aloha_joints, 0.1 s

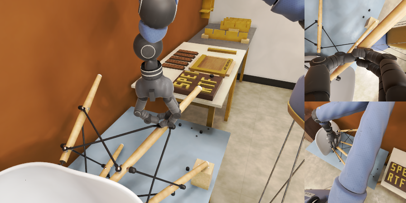R joints 117 25 -118 117 -70 22 9, 626 -97 433, -13 -8 -99, -97 21 11, 0, tips 0 -11 158, 15 2 156, -15 14 161. Torso joints 747. Base. Camera 686 528 889, -5 -86 -51, -100 6 0
[2.042, 0.443, -2.067, 2.045, -1.225, 0.377, 0.156, 0.00, 0.000, -0.011, 0.158, 0.015, 0.002, 0.156, -0.015, 0.014, 0.161, 0.747, 0.000, 0.000, 0.000]

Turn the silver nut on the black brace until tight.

[2.033, 0.452, -2.058, 2.044, -1.226, 0.379, 0.229, 0.00, 0.000, 0.001, 0.150, 0.015, -0.001, 0.154, -0.015, -0.002, 0.153, 0.747, 0.000, 0.000, 0.000]
